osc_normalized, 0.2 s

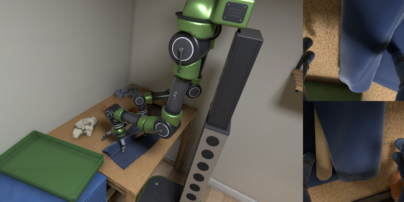R 352 -47 39, 26 -3 -97, 96 -13 26, 124, tips 0 -71 145, 12 70 147, -12 70 147. L 413 151 39, 24 -3 -97, -96 14 -24, 123, tips 0 71 146, 12 -69 146, -12 -70 146. Base. Camera -36 956 939, 25 -81 -52, -92 -37 13

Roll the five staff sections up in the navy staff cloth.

[0.017, -0.001, -0.014, 0.004, 0.047, 0.001, -0.96, 0.000, 0.000, 0.000, 0.000, 0.000, 0.000, 0.000, 0.000, 0.000, 0.008, -0.004, -0.014, 0.004, 0.047, 0.000, -0.97, 0.000, 0.000, 0.000, 0.000, 0.000, 0.000, 0.000, 0.000, 0.000, 0.000, 0.000, 0.000]
